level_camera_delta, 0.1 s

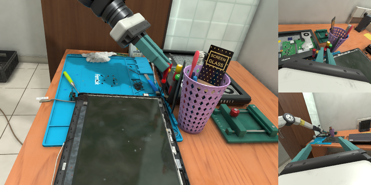R -541 86 94, 83 7 55, 55 -1 -84, 110. L 91 226 497, 77 55 -33, -40 1 -92, 11. Camera 343, 6 54 84, 99 -12 0

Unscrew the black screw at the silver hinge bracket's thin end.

R500500500 L501502500499487500489
